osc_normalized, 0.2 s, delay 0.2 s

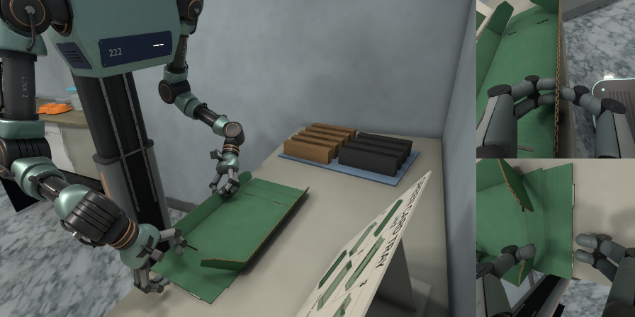R 407 -229 46, 13 48 -87, 6 -88 -47, 50, tips 0 -34 131, 12 33 132, -12 33 132. L 290 67 31, 29 -75 -60, -93 -7 -37, 0, tips 0 9 129, 12 -6 130, -12 -6 130. Base. Camera 876 -508 547, -59 68 -43, 78 62 -9

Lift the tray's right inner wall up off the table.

[-0.005, 0.056, -0.052, 0.000, 0.000, 0.000, 0.22, 0.000, 0.000, 0.000, 0.000, 0.000, 0.000, 0.000, 0.000, 0.000, 0.004, 0.000, 0.042, 0.000, 0.000, 0.000, 1.00, 0.000, 0.000, 0.000, 0.000, 0.000, 0.000, 0.000, 0.000, 0.000, 0.000, 0.000, 0.000]
